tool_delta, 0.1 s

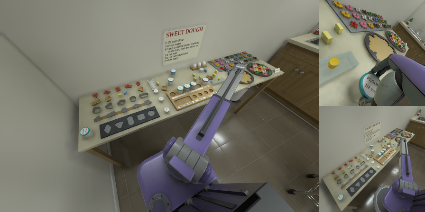R 645 659 758, 0 100 0, 73 0 68, 48, tips 16 14 122, 24 77 123, 6 77 123, -8 30 73, -17 31 64. Base. Camera 722, 0 80 60, 100 0 0

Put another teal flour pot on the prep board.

R501500468500500496485t501513497i500494499m500491498r500499496l501500496
